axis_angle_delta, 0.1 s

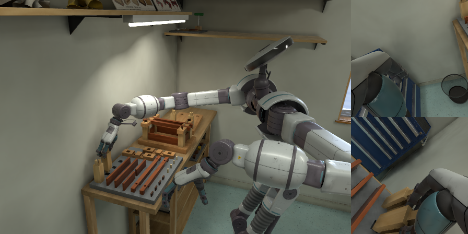R 898 -30 168, 28 -10 -96, 35 94 0, 34, tips 22 30 153, 30 84 155, 6 84 155. L 478 497 264, 0 0 -100, -100 0 0, 119, tips 22 14 152, 30 -130 154, 6 -130 154. Base. Camera 551 1304 920, -3 -93 -37, -100 2 2

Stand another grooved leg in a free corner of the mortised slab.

right position: -0.1 -0.1 0.2; rotation: 0.00 0.00 -1.00 0.3; gripper: 1.9; thumb: 0.1 0.9 -0.2; index: 0.0 -0.7 -0.2; middle: 0.0 -0.2 0.0
left position: 0.0 0.0 0.0
base: 0.0 0.0 0.0
